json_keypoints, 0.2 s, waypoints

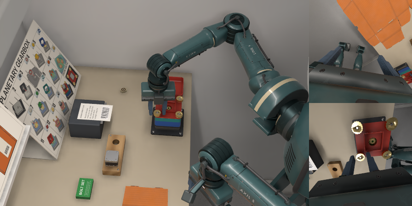R 259 -529 96, 0 0 -100, -87 49 0, 34. L 410 -73 247, 0 0 -100, 0 -100 0, 110. Base. Camera 877 372 1268, -39 -58 -72, -84 54 2
{"right": {"points": [259.3, -528.6, 216.4, 282.7, -541.9, 96.3, 235.4, -515.6, 96.4]}, "left": {"points": [410.0, -73.3, 366.5, 409.9, -138.3, 246.5, 409.8, -8.3, 246.5]}, "base": [0.0, 0.0, 0.000]}

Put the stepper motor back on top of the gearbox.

{"right": {"points": [259.9, -527.8, 217.4, 283.4, -540.9, 97.3, 235.9, -515.0, 97.4]}, "base": [0.1, -0.1, 0.000]}
